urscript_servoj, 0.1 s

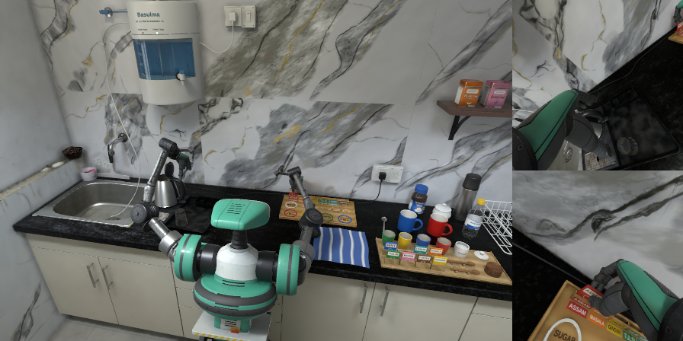R joints 117 17 -69 43 56 -70 26, 821 -173 78, 13 -3 -99, 99 -4 13, 14, tips 15 32 124, 24 61 125, 6 61 125, -10 41 60, -22 40 54. L joints 144 61 -61 85 85 -115 22, 491 365 308, 0 0 -100, -100 0 0, 96, tips 15 12 123, 21 -106 124, 4 -106 125, -13 -107 122, -28 -104 102. Torso joints 87. Base. Camera -801 -245 1010, 88 16 -45, 18 -98 -1
servoj([2.0364, 0.2997, -1.2123, 0.7459, 0.9835, -1.2130, 0.4588]) # right
rq_move(219) # right
set_thumb([0.015, 0.032, 0.124]) # right
set_index([0.024, 0.061, 0.125]) # right
set_middle([0.006, 0.061, 0.125]) # right
set_ring([-0.010, 0.041, 0.060]) # right
set_little([-0.022, 0.040, 0.054]) # right
servoj([2.5178, 1.0678, -1.0686, 1.4776, 1.4922, -2.0110, 0.3853]) # left
rq_move(0) # left
set_thumb([0.015, 0.012, 0.123]) # left
set_index([0.021, -0.106, 0.124]) # left
set_middle([0.004, -0.106, 0.125]) # left
set_ring([-0.013, -0.107, 0.122]) # left
set_little([-0.028, -0.104, 0.102]) # left
set_torso([0.087])
set_base([0.000, 0.000, 0.0000])

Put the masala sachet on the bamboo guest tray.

rq_move(216) # right
set_middle([0.006, 0.062, 0.125]) # right
set_ring([-0.010, 0.041, 0.062]) # right
set_little([-0.022, 0.040, 0.056]) # right
